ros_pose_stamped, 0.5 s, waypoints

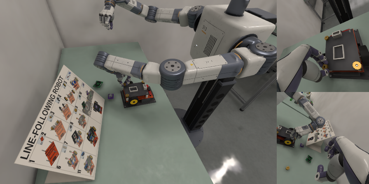R 588 -320 288, 12 32 -94, 35 87 34, 27, tips 17 18 106, 16 76 107, 6 44 74, -10 40 66, -22 39 59. L 555 -42 87, 0 -1 -100, 90 43 0, 10, tips 17 -33 124, 24 -58 125, 6 -58 125, -10 -43 56, -22 -42 51. Base. Camera 646 549 657, -20 -65 -73, -97 25 4
right_pose: {position: {x: 0.5882, y: -0.3197, z: 0.2878}, orientation: {x: 0.186, y: 0.967, z: 0.170, w: 0.032}}
right_gripper: {position: 0.0272}
right_thumb: {thumb_x: 0.0165, thumb_y: 0.0177, thumb_z: 0.1063}
right_index: {index_x: 0.0162, index_y: 0.0760, index_z: 0.1072}
right_middle: {middle_x: 0.0062, middle_y: 0.0437, middle_z: 0.0742}
right_ring: {ring_x: -0.0100, ring_y: 0.0404, ring_z: 0.0658}
right_little: {little_x: -0.0216, little_y: 0.0393, little_z: 0.0592}
left_pose: {position: {x: 0.5548, y: -0.0421, z: 0.0869}, orientation: {x: 0.535, y: 0.845, z: -0.002, w: 0.004}}
left_gripper: {position: 0.0101}
left_thumb: {thumb_x: 0.0166, thumb_y: -0.0328, thumb_z: 0.1241}
left_index: {index_x: 0.0243, index_y: -0.0577, index_z: 0.1252}
left_middle: {middle_x: 0.0064, middle_y: -0.0581, middle_z: 0.1247}
left_ring: {ring_x: -0.0101, ring_y: -0.0426, ring_z: 0.0559}
left_little: {little_x: -0.0220, little_y: -0.0422, little_z: 0.0507}
base: {forward: 0.0000, left: 0.0000, turn_left: 0.000}

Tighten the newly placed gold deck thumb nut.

right_pose: {position: {x: 0.5884, y: -0.3200, z: 0.2873}, orientation: {x: 0.186, y: 0.967, z: 0.170, w: 0.032}}
right_thumb: {thumb_x: 0.0166, thumb_y: 0.0176, thumb_z: 0.1062}
right_middle: {middle_x: 0.0063, middle_y: 0.0437, middle_z: 0.0743}
right_ring: {ring_x: -0.0101, ring_y: 0.0403, ring_z: 0.0654}
right_little: {little_x: -0.0211, little_y: 0.0394, little_z: 0.0593}
left_pose: {position: {x: 0.5548, y: -0.0427, z: 0.0868}, orientation: {x: 0.535, y: 0.845, z: 0.001, w: 0.001}}
left_gripper: {position: 0.0131}
left_thumb: {thumb_x: 0.0165, thumb_y: -0.0303, thumb_z: 0.1238}
left_index: {index_x: 0.0244, index_y: -0.0604, index_z: 0.1253}
left_middle: {middle_x: 0.0067, middle_y: -0.0604, middle_z: 0.1247}
left_ring: {ring_x: -0.0100, ring_y: -0.0422, ring_z: 0.0560}
left_little: {little_x: -0.0216, little_y: -0.0423, little_z: 0.0506}
base: {forward: 0.0000, left: 0.0001, turn_left: 0.000}
